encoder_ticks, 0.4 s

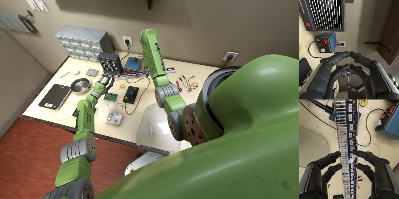R joints 15 20 35 60 114 155 121, 574 -328 220, 0 -1 -100, 93 -37 0, 37, tips 18 -27 146, 18 26 145, -18 26 146, -18 -27 146. L joints -10 15 31 27 121 -58 82, 684 -93 215, 55 -84 0, 0 0 100, 0, tips 18 7 146, 18 -6 146, -18 -5 145, -18 8 146. Torso joints 772. Head -32 60. Camera 92 -36 842, 42 -26 -87, -52 -85 0
2214,2274,2451,2733,3340,3809,3425,37,18,-27,146,18,26,145,-18,26,146,-18,-27,146,1936,2221,2396,2350,3427,1392,2979,0,18,7,146,18,-6,146,-18,-5,145,-18,8,146,772,1688,2734

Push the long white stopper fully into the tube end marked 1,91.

2206,2279,2447,2732,3342,3811,3433,22,18,10,127,18,-23,114,-18,-23,114,-18,22,118,1925,2216,2399,2354,3427,1402,2976,0,18,4,145,18,-3,145,-18,-2,145,-18,4,144,772,1688,2734
